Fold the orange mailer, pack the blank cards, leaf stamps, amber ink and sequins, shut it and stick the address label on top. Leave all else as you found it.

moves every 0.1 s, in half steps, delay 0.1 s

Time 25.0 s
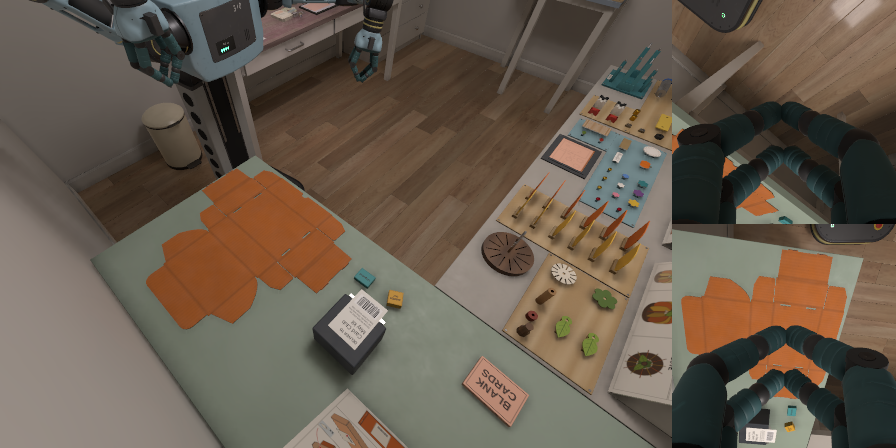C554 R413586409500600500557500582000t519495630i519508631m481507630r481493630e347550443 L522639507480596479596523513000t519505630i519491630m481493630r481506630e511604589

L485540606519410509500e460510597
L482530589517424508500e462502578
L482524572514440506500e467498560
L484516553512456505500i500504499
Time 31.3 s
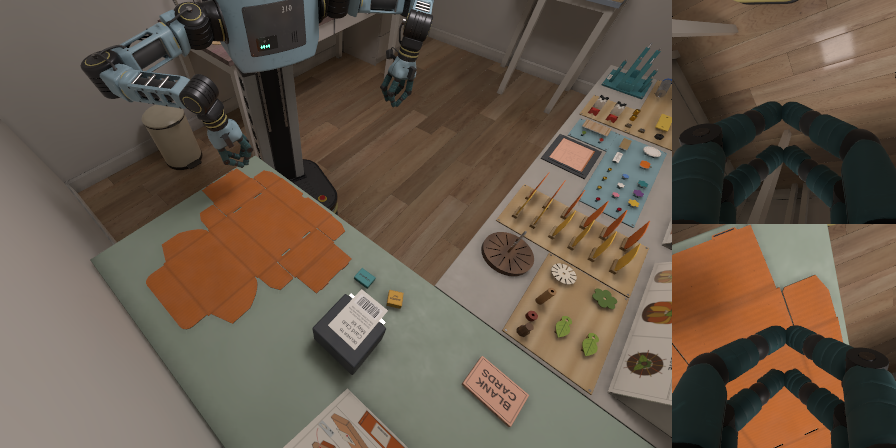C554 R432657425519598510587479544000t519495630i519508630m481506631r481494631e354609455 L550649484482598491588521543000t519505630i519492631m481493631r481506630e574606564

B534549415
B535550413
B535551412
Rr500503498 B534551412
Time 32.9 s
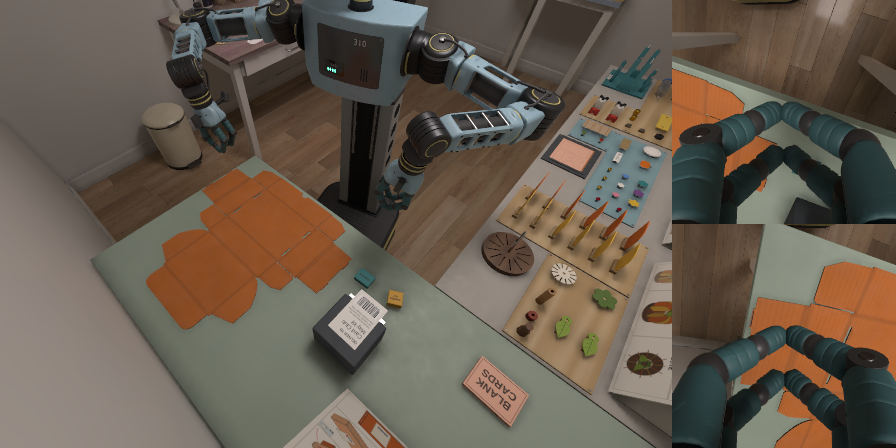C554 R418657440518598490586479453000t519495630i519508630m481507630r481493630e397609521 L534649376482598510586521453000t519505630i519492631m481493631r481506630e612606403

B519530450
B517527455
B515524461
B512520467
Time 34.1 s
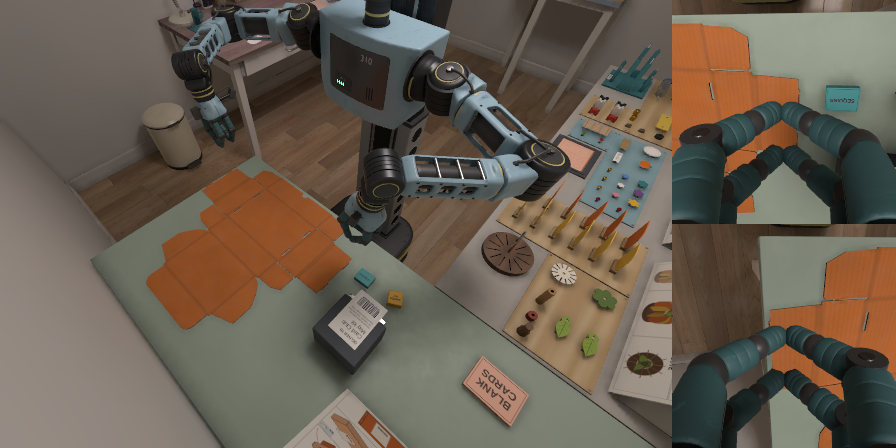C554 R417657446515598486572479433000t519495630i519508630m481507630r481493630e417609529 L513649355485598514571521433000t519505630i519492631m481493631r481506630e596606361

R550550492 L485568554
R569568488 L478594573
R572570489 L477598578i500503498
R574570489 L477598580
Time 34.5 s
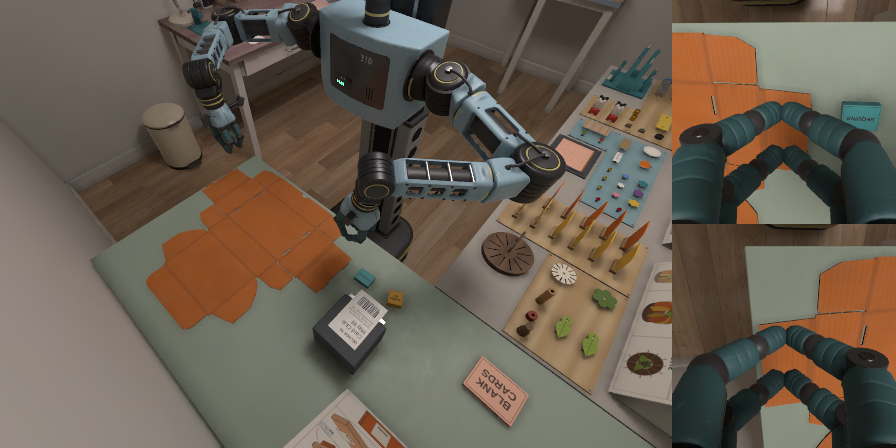C554 R423664444515598486572480433000t519495630i519508630m481507630r481493630e417611529 L511659363485598514571520433000t519505630i519492631m481493631r481506630e595608361

R570566490 L479592577501498502500
R548546494 L487562554t500499499
R525522499 L495530526i500503499
hold
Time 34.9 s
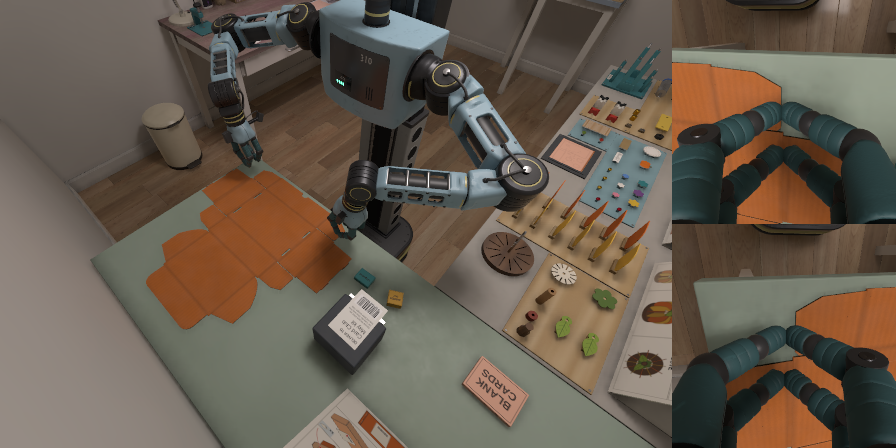C554 R435675442515598486572480433000t519495630i519508630m481507630r481493630e417616526 L507675375485598514572521434000t519505630i519492630m481493631r481506630e591615361

hold
Lt500498500
Ri500497498
Li500503499
L500500500
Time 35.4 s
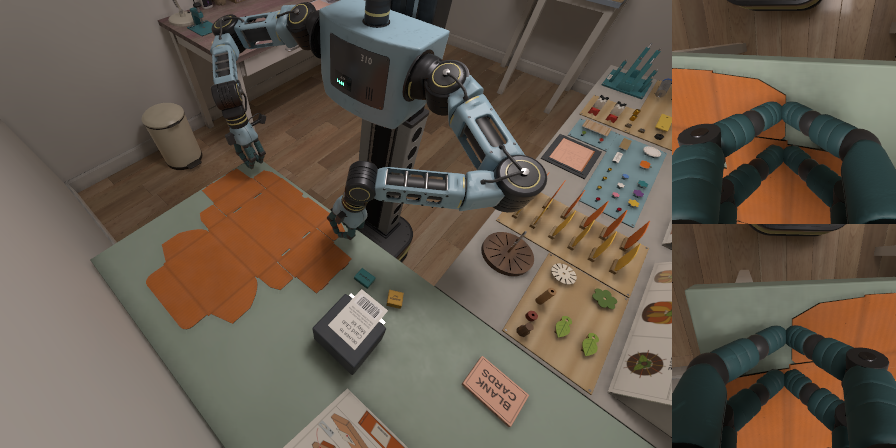C554 R436676442515598486572479433000t519495630i519508630m481507630r481493630e417616526 L507676376485598514572521434000t519505630i519492630m481493631r481506630e591615361

Ri500497499 Lt500498499
L500500500
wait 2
R503520497 L500520500
R506538492 L498538501
R507544490i500496499 L497544503
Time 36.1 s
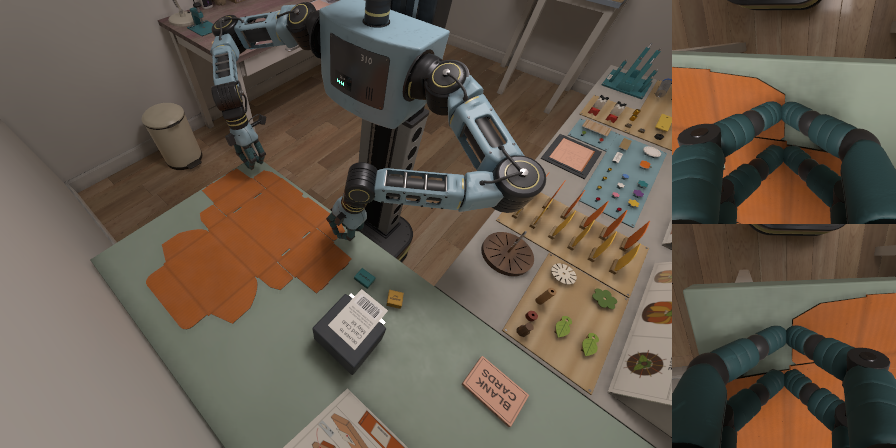C554 R436678442515598486572479433000t519495630i519508630m481507630r481493630e417616526 L506678376485598514572521434000t519505630i519492630m481493631r481506630e591616361

R506534492 L495534504
R506520498 L497520505
hold
Li500504499
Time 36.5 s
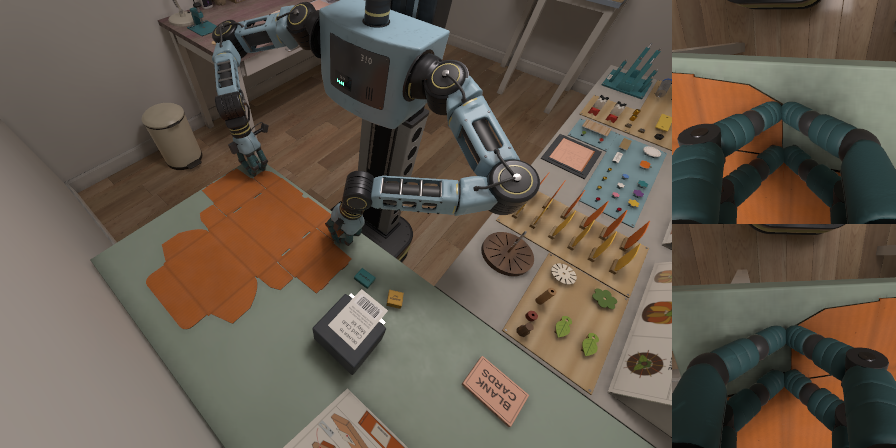C554 R437683441515598486572479433000t519495630i519508630m481506630r481494630e417619523 L506683376484598514572521434000t519505630i519492630m481494630r481506630e589618361

R501504502500500500500t500505498i500492497m500492497r500508497 Lm500503499
Rt500506497i500491496
R502504499t500506498m500491497r500509497 L501504502
R507502496t500506498 L496502507
R512500492i500491497 L491500511
R514500490i500490496 L487498514m500502499
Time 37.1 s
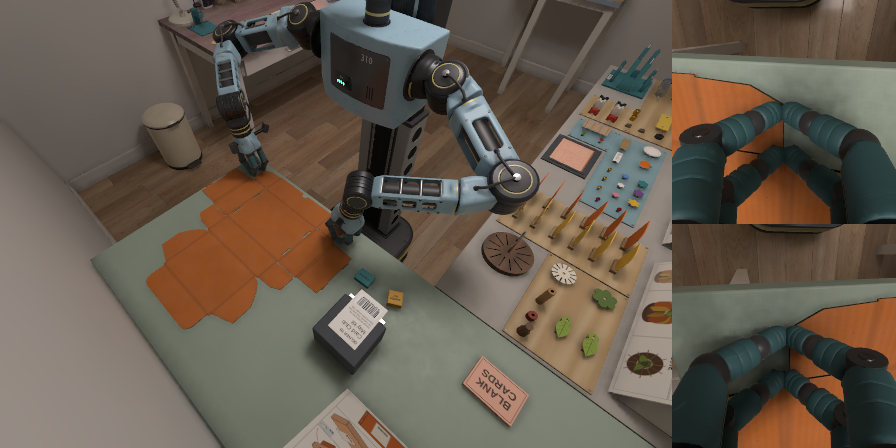C554 R437683440515598486572479433000t519496630i519508630m481505630r481494630e417619523 L505683377484598514572521434000t519505630i519492630m481494630r481506630e589618361

R514498490t500507497r500509496 L487498512r500497499
R510492493 L493492510t500494498i500508497m500507497r500493497
R507486496t500509497 L494486508t500490497i500509496m500508496r500492496
R507476496 L494476508r500491496
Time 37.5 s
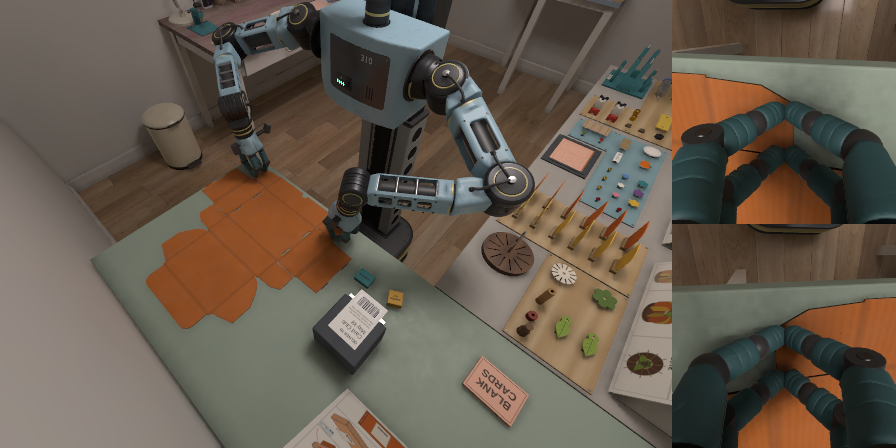C554 R439682439515598486572480433000t519494631i519506630m481506631r481494631e417620521 L504682378485598514572520434000t519507631i519494630m481494630r481507631e587619360

R509464495 L492464509
R516452489 L488452516m500507497r500490496
R524446483t500511496i500493497m500494497r500508496 L480444523t500489496i500506498m500506498r500492497e478488490
R535444471 L468442532e461488487
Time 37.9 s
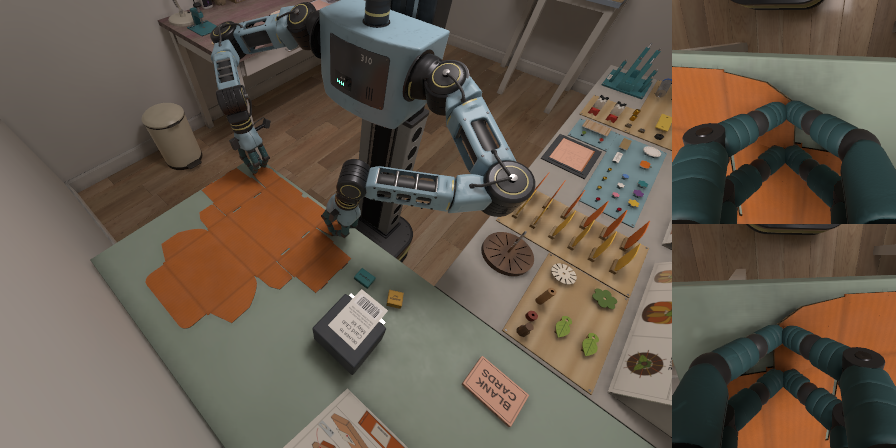C554 R439676438515598486572480433000t519493632i519505630m481505630r481493631e416619521 L503676379485598514572520433000t519508632i519495630m481495630r481507631e587618360

R543448462r500508497 L460448541r500492497e446494487
R553460453m500493497 L449462548
R560476447e494510429 L445478554t500491496i500506497m500507497
R563496444t500508496i500492496m500492496r500509496 L442496557t500492496i500508496m500508496r500491496
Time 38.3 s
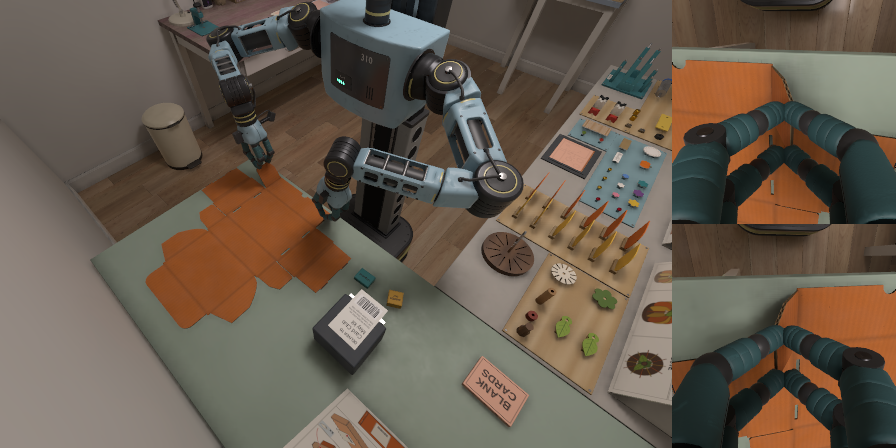C554 R446666432515598487572480434000t518495632i519507631m481506631r481494631e415619513 L496666386486598514572520433000t518505631i519493631m481494631r481506631e579616357

R561512445i500490496m500491496 L442512557
R558528450 L445528554
R552538456t500501499i500493497m500496498r500504498 L451538548t500497499i500508497m500505498r500494497
R533532471t500502499i500491497m500494498r500506498 L468532532t500495498i500511495m500508496r500491495
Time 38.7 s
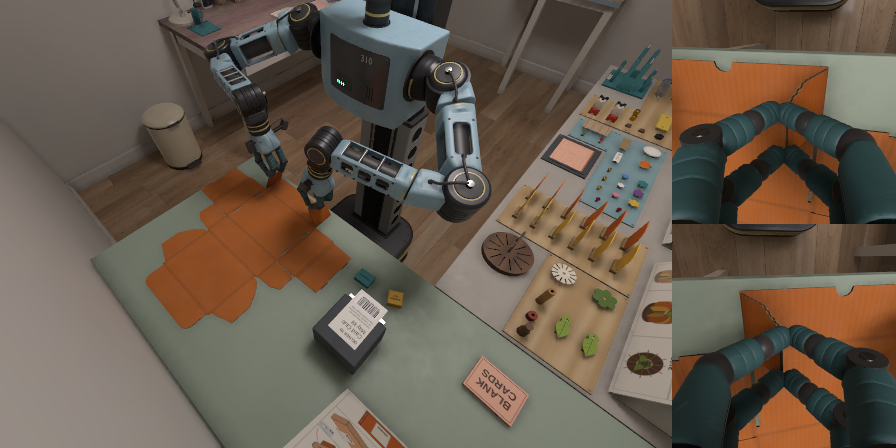C554 R457668422515598486572479433000t518498630i519509631m481506631r481494631e415622499 L485668395485598514572521434000t518502630i519491631m481494630r481506631e565620357

Rt500504498i500488495m500491496r500509496
R504506499 Lr500491496
Rt500506498i500490496m500493496r500508496
Rt500504498
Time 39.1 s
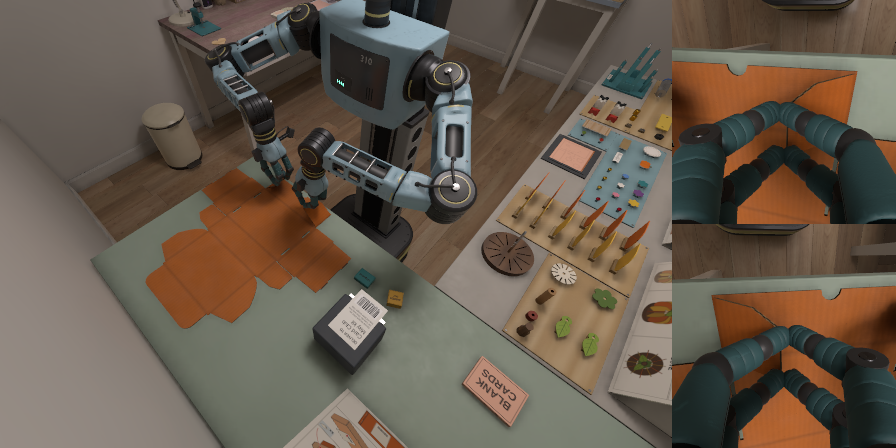C554 R460671419516598486572479433000t518498630i519509631m481506631r481494631e417624494 L482671398485598514572521434000t518502630i519491631m481494630r481506630e560623358

R497496503i500489496m500492496 L503496495
R478472502t500505498i500488495m500491496r500509496 L504472478
R454450501t500505498 L503448453
R422462490t500507498i500490496m500492497r500507497 L496460422
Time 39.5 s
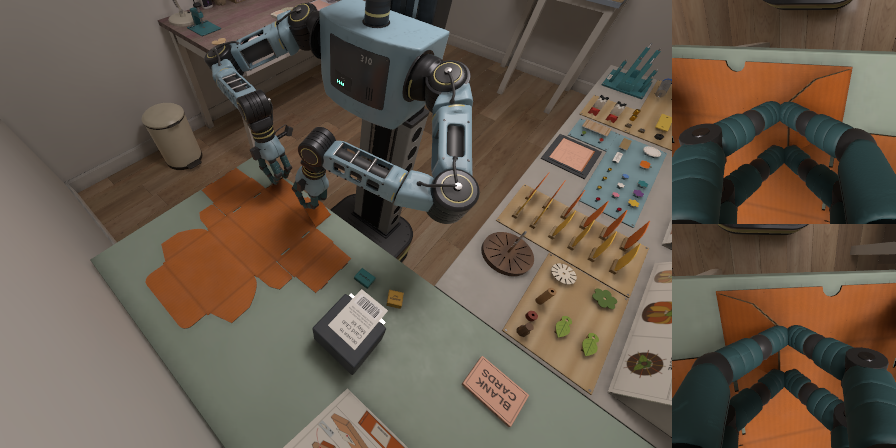C554 R458668419515598486572479433000t518496631i519508631m481506630r481494631e416624495 L483668396485598514572521434000t518503630i519492631m481494630r481506631e561622358

R400490477t500506497r500508497 L487490398t500497499i500506498m500503499r500496498
R385516469i500489496m500491496r500509496 L480516383t500498499i500505498
R380524466t500504498i500493498m500495498r500505498 L477526378t500498499m500503499r500497498
R380528466t500502498i500495498m500497498r500503498 L477528378i500505498
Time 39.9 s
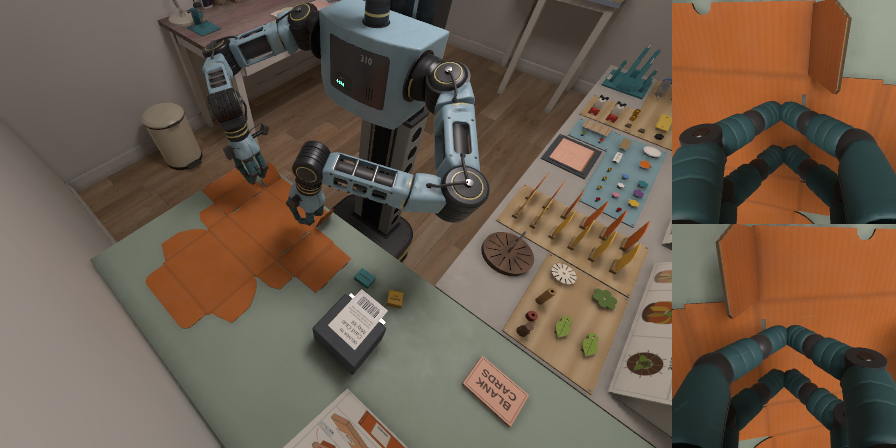C554 R440667415516598486572479434000t518496631i519508631m481506631r481494631e415621497 L480667378485598515572521434000t518504631i519492631m481494631r481506631e564619357

R380528468 L477526378
R380528468 L477526378
R380526468i500496498 L477526378
R380526466t500503499 L477528378i500504498
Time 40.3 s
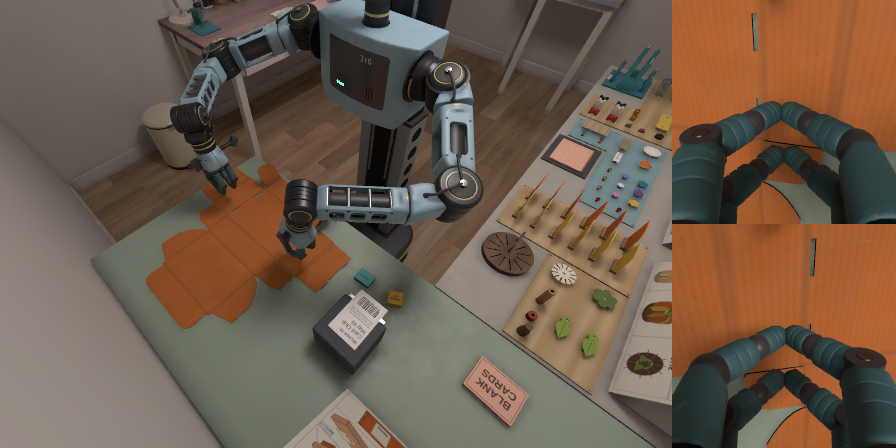C554 R419672409517598486572479434000t518495631i519507631m481506630r481494630e415621494 L475671356485598515572521434000t518504631i519492631m481494631r481507630e561619357

R387524469 L479526385t500498498
R423518479 L485516421
Lt500498499
L500500492
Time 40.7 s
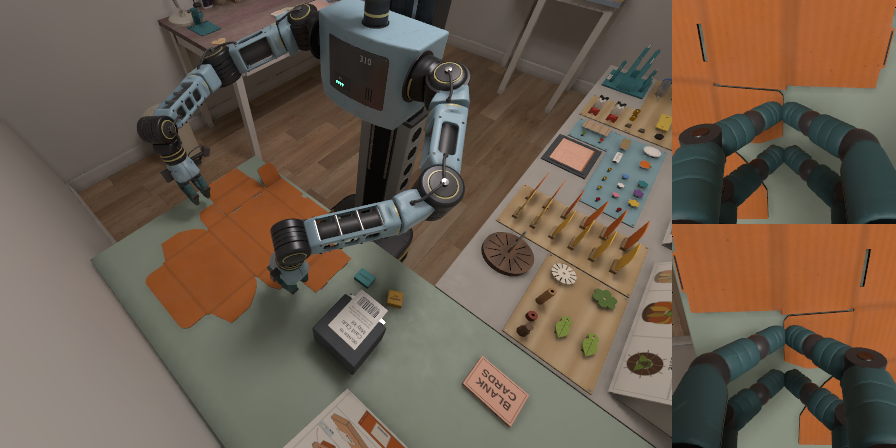C554 R401676404517598486572478433000t518495631i519507631m481506630r481494630e417620485 L472676338485598516572522434000t518505630i519492630m481494631r481507630e552619358

R501496502m500497499
hold
Rt500502499
Ri500497499
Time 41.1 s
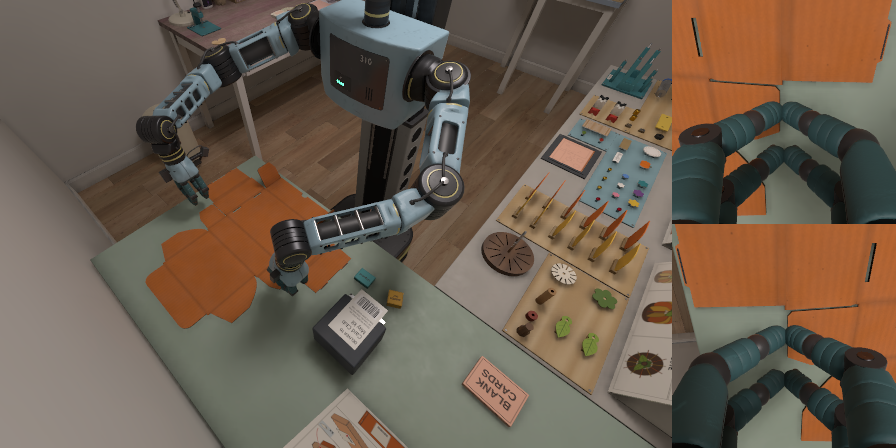C554 R400676404516598486572479434000t518495631i519507631m481507630r481494630e417620485 L472675338485598514572521434000t518505631i519492630m481494631r481507630e552619358

R502500501i500497498
hold
R502500501 L501498504
Lt500498499
hold
L501500502
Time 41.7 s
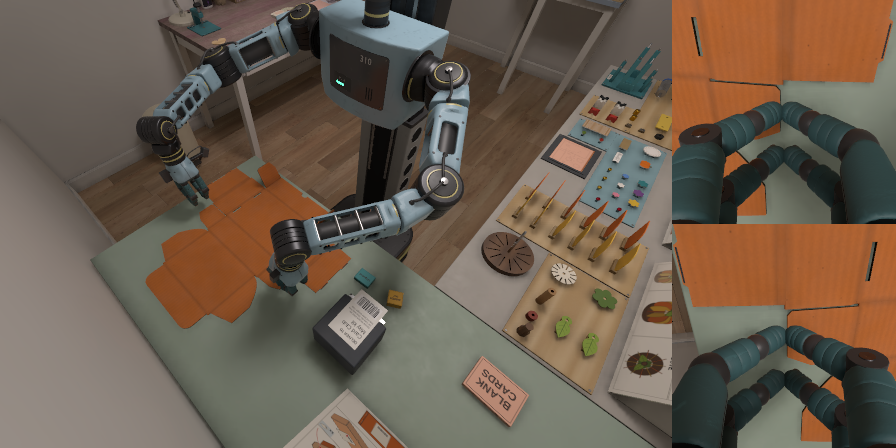C554 R400676404515598486572479434000t518495631i519508630m481507630r481494630e417620484 L472676338485598514572521434000t518505631i519492630m481494631r481507630e552619358

Li500503499
hold
R502510501 L499510504
R502530501 L496528507
R504540499 L495540510
R508538498 L493536510
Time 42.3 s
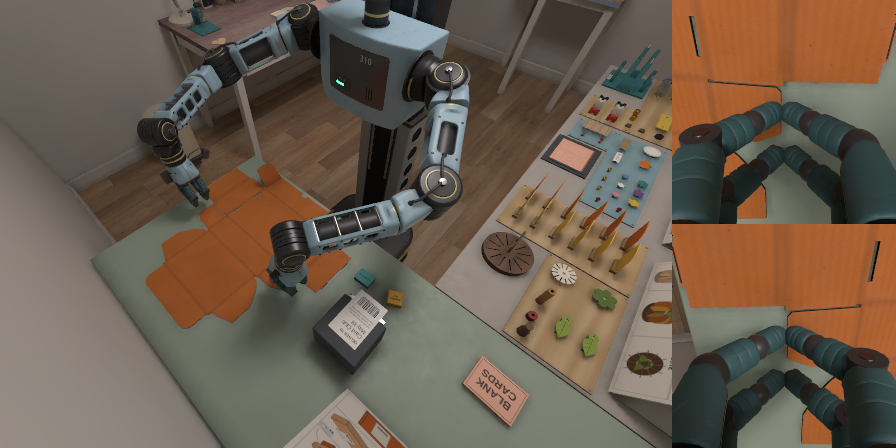C554 R401678404515598486572479434000t518495631i519508630m481507630r481494630e418621484 L471678338485598514572521434000t518505631i519492630m481494631r481507630e551619359

R511524495 L490524509
R514512492 L491512511
R514502490 L489504514
R514500490t500504498i500494498m500495498r500505498 L489500514
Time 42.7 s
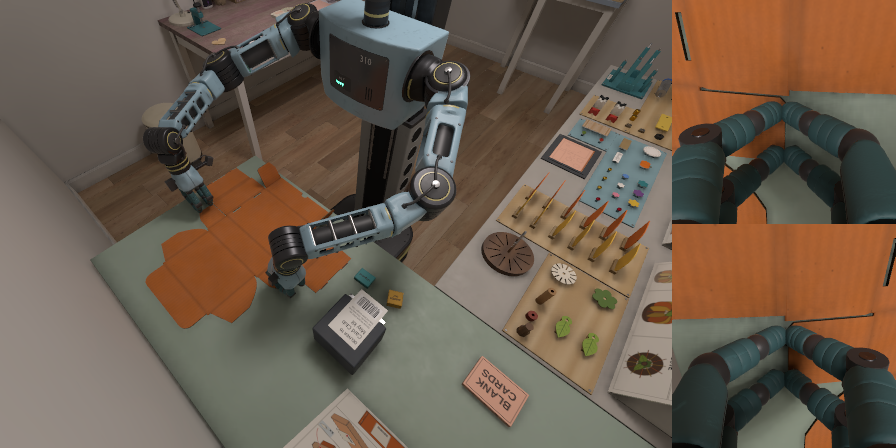C554 R402683403515598486572479433000t518495631i519508630m481507630r481494630e419623483 L469683340485598514572521434000t518505631i519492630m481494631r481507630e549622360

R510496493t500506497i500491496m500491496r500508496 L491494511t500496498i500505498m500505498r500494498
R507490496r500509496 L494490508t500492497i500508496m500508496r500491496
R507482496t500510497 L495480506t500490496
R509470495i500492497 L496470507i500507497
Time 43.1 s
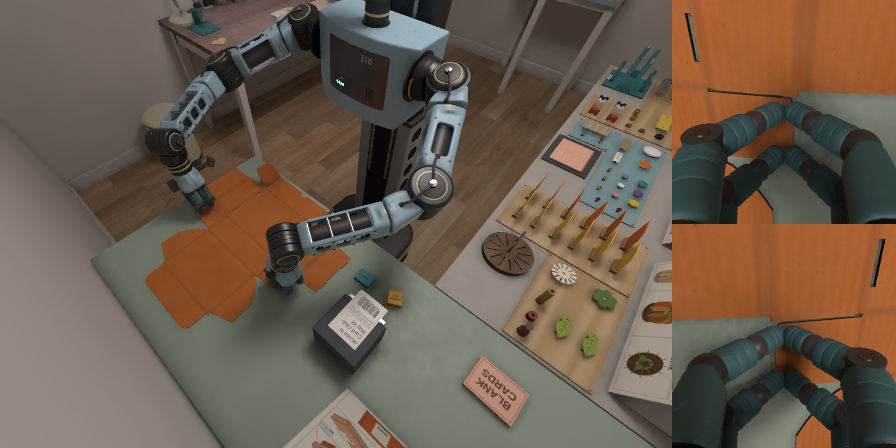C554 R403683401515598486572480433000t518494631i519506630m481506630r481493630e419623482 L468682341485598514572521434000t518507631i519494630m481494630r481507631e548621360

R514456492 L491458513t500489496
R521446486 L485446519
R530442475t500511496i500494498m500494498r500508497 L473442529t500490497i500505498m500506498r500492497
R540444465 L463444536t500489496i500505498
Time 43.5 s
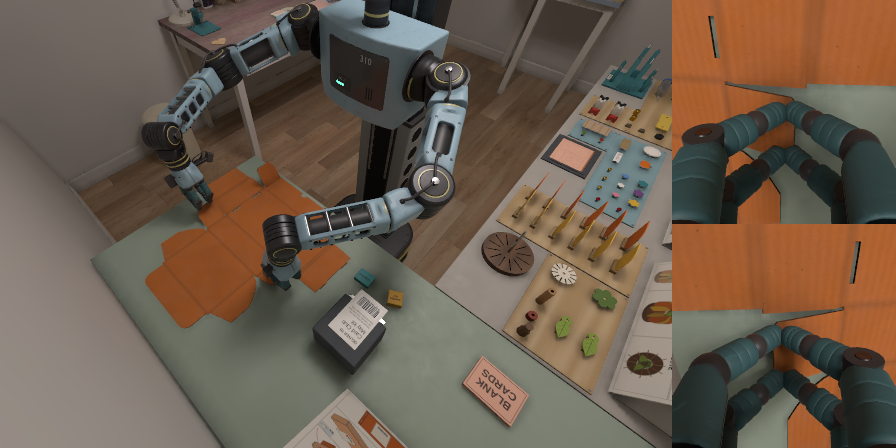C554 R404676401515598486572480433000t518492633i519505630m481505630r481494630e418620482 L467676342485598514572520434000t518508632i519495629m481495630r481507630e548619360

R550454456m500493497 L455454545i500506498r500492497
R556468450i500494497 L446468551
R561488445t500508496i500493497 L441488555t500492496i500507497m500507496r500491496
R563506444t501507496i500490496m500491496r500509496 L440504557i500509496m500508496
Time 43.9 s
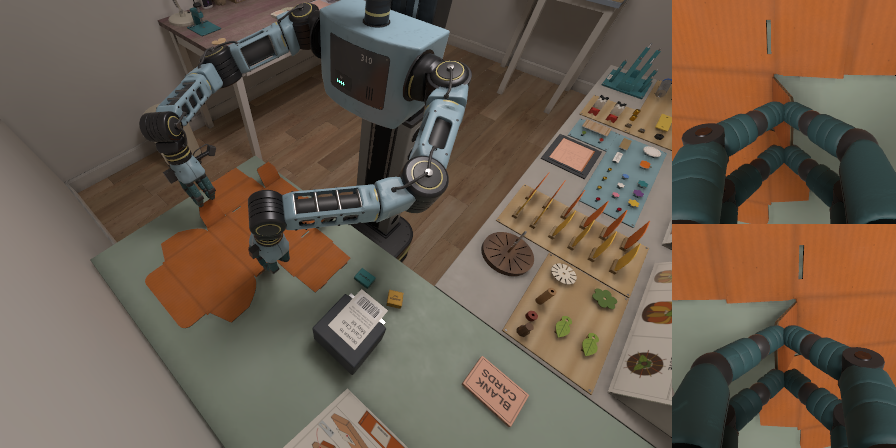C554 R411666394515598486572480434000t518495632i519507631m481506631r481494631e420617476 L460666348485598514572520433000t518505631i519493630m481494631r481506631e542615361

R560522447i500490495 L443520554r500491496
R554536451t500501499i500494497m500496498r500504498 L446534551t500498499i500505498m500503499r500496498
R543536462i500495498m500497499r500503499 L459536539t500499499
R525526480t500503499i500490496m500493497r500508497 Lt500496498i500509496m500507497r500492496
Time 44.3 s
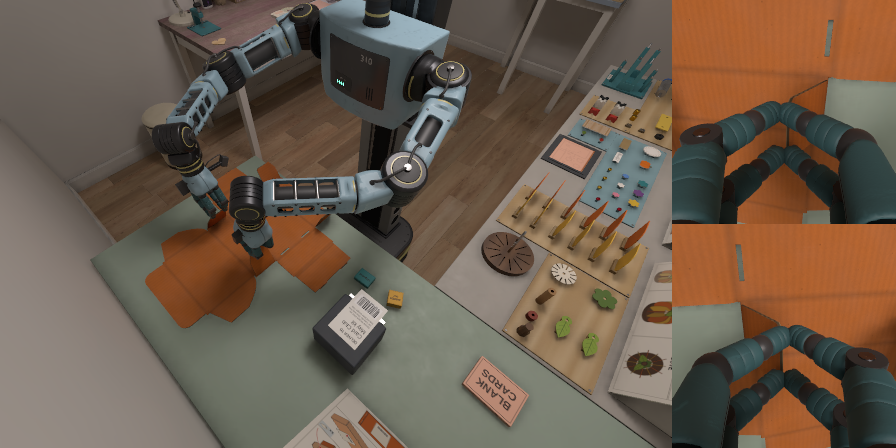C554 R421668384516598486572479434000t518498630i519509631m481506630r481494631e424617468 L450668358485598515572521434000t518503630i519492631m481494630r481506631e533616365

Rt500504498i500489495m500491496r500509496 Lt500495498i500511496m500508496r500491496
L501502502t500494499i500509497m500507497r500492497
Rt500505499i500490497m500493497r500507497 Lt500495498i500510496m500508496r500491496
Rt500506499 Li500511495
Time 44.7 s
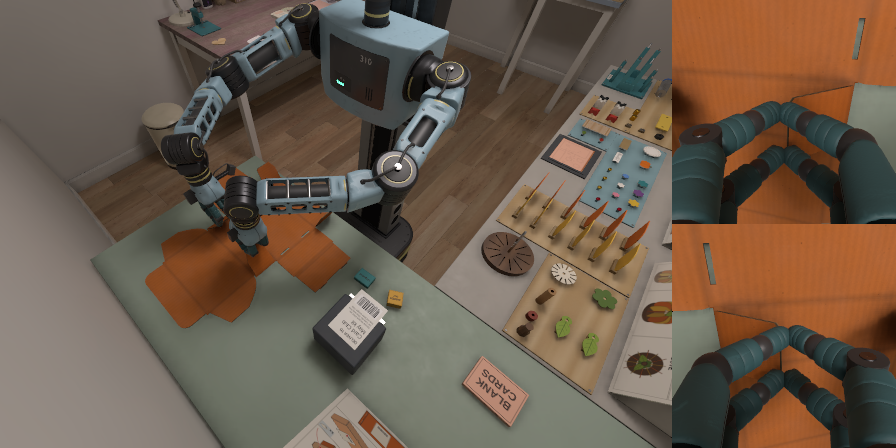C554 R425671382516598486572479433000t518498630i519509631m481506631r481494631e426618465 L447671361485598514572521434000t518503630i519492631m481494630r481506630e531617367

Rt500504498i500489496r500508496 Lt500495497i500511495
Rt500504497i500488495m500491496r500509496
Rm500492496r500508496 Li500511496
Ri500488495m500491496r500509496
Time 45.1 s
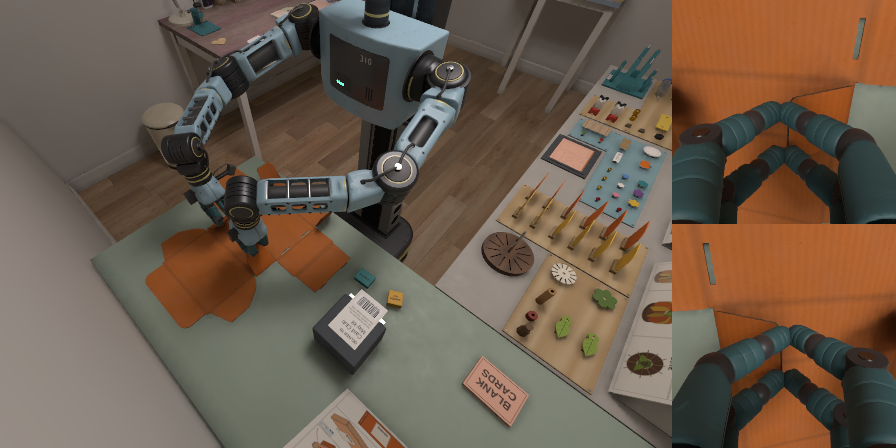C554 R425671382516598486572479434000t518498630i519509631m481506631r481494631e426618466 L447671361485598514572521434000t518503630i519492631m481494630r481506631e531617367

R499496504 L504496499t500498499i500505498m500503499r500496498
R494468514501496502500 L515468496498504501500t500499499
R487438527501488502500 L528438490498512499500i500505498m500503499
R484434538499470504500t500507498i500490496m500493497r500508497 L538432489496530499500t500496499r500496498
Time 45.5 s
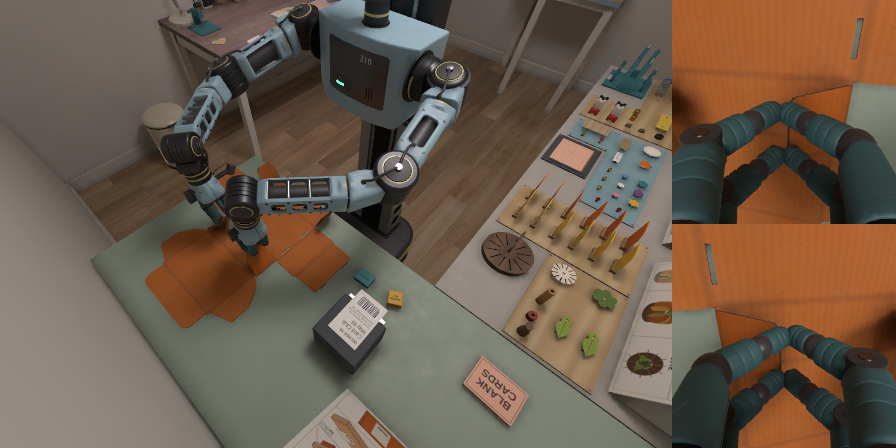C554 R424670382515598486572479434000t518497630i519508631m481506630r481494631e426618466 L447670360485598514572521433000t518504631i519492631m481494631r481506631e532617366

R484448544500454506500t500506498i500490496m500492496r500508496 L545448489493548498500t500498499
R484466546502442508500m500491496r500509496 L547466488491558496500i500504498
R482474547503438510500i500489495 L548474486491562496500m500503498
R481478547503436510500 L549478483491562496500
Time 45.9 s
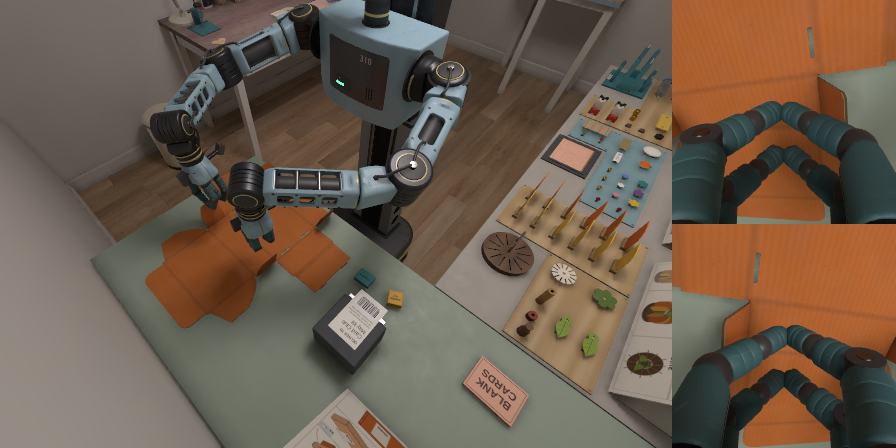C554 R421660389515598489586482453000t518496631i519508631m481506630r481494631e422614471 L455660358489598513554517417000t518505631i519492631m481494631r481507630e536612362

R481480547503436510500 L549480483491564496500
R479486550503438510500t500504498i500493497m500495498r500505498 L551486483491564496500r500497499
R474494553503438510500t500502498i500495498m500497498r500503498 L555494480491562496500m500503499
R463512565503438510500 L568512470491562496500
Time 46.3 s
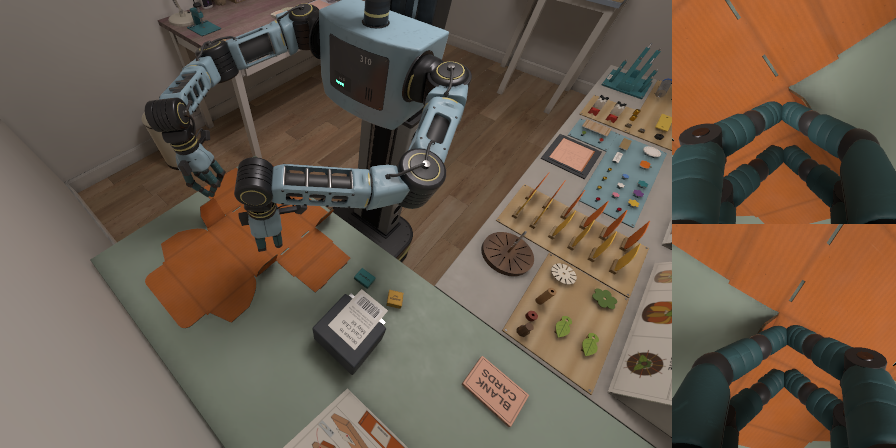C554 R417657398512599496599488489000t518496631i519508631m481506631r481494631e419611476 L463656355495599511518511402000t518505631i519492630m481493630r481506630e542610360

R452528579503438510500 L583528457491562496500
R444544587503438510500i500496498 L592544450492562494500
R441552590503438510500m500497499 L595552447492562494500i500503499
R439558589503440510500 L593556448491560496500
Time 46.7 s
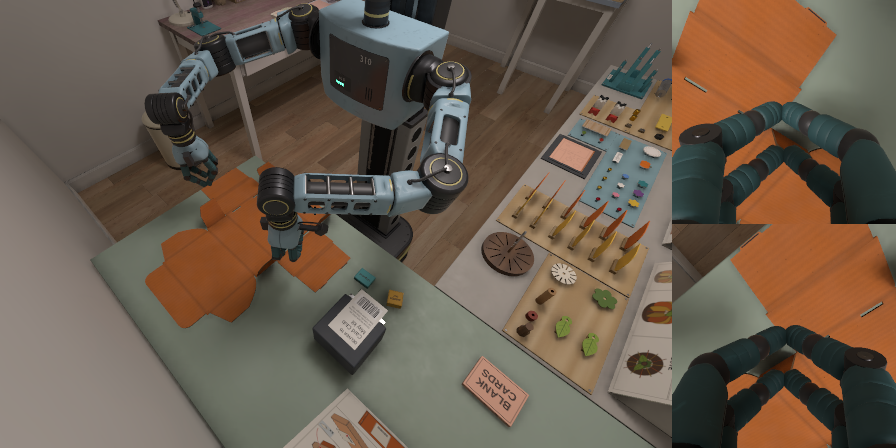C554 R409661410506600500596494527000t518495631i519508631m481506630r481493630e415612486 L476660347500600506481506402000t518505631i519492630m481493630r481507631e552611357

R439558589503440510500t500502499 L592558446491560496500
R439556589503440510500 L592558446491560496500
R443554583503442510500 L589554449491558496500
R461536557502460508500 L563536465493540498500t500498499
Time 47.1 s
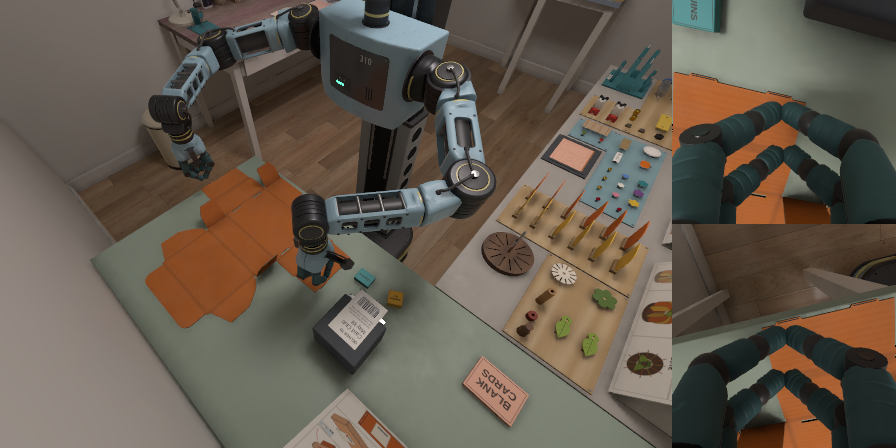C554 R398671426500600503580498560000t518495631i519508631m481507630r481494630e413614500 L493671337503600500446501416000t518505631i519492631m481493630r481507631e566613356

R482518530501480504500
L507504496500506500500
hold
hold
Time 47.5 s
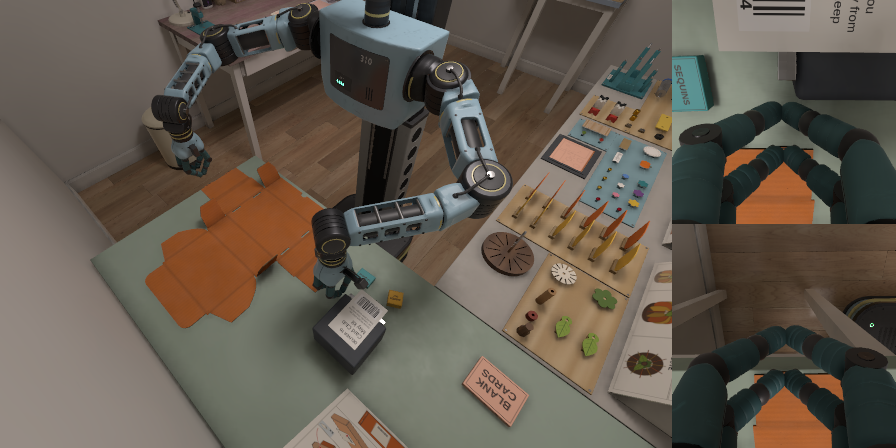C554 R393676433496600503568500573000t518495631i519508631m481507630r481494630e413615506 L501676333504600496432500427000t518505631i519492631m481493630r481507631e572614356

hold
Lm500504499r500496499
hold
Ri500497498 L502498501
Lr500496498
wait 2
R501516502 L497520505
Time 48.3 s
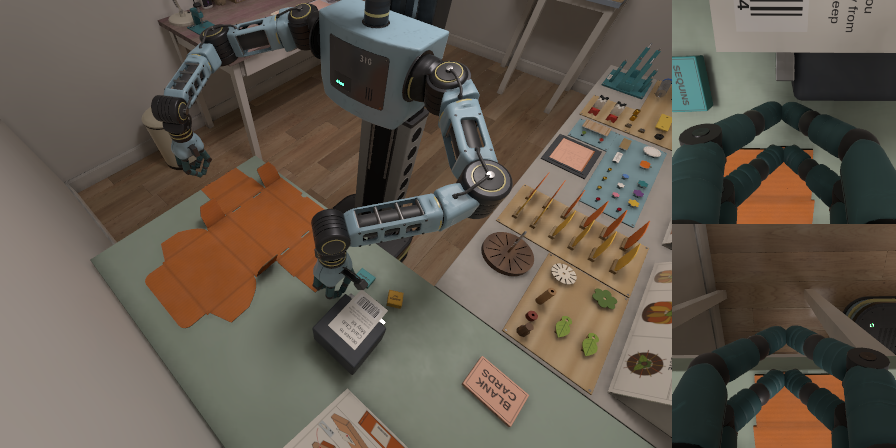C554 R393676433496600503568500573000t518495630i519508630m481507630r481494630e413615506 L501676333504600497432500427000t518505631i519492631m481493631r481506631e572614356

R500534500 L496538507
R504540499500498500500 L493542510
R507532494 L493532510
R512516492 L491518511m500503498
